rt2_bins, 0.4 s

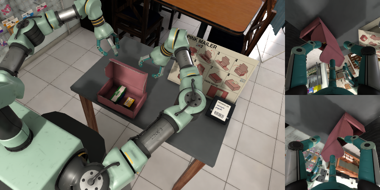R 623 -93 1059, 4 42 -91, -100 -3 -5, 72, tips 0 -45 147, 38 22 146, -38 22 146. L 622 121 1059, 4 -43 -90, 100 -2 5, 67, tips 0 41 147, 36 -21 147, -36 -21 147. Base. Camera -30 -354 1753, 56 24 -80, 48 -87 7

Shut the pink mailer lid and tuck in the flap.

0 119 128 118 128 132 133 143 128 132 127 124 125 127 133 125 127 117 128 119 129 131 130 135 128 128 128 128 128 128 128 128 128 128 128 128
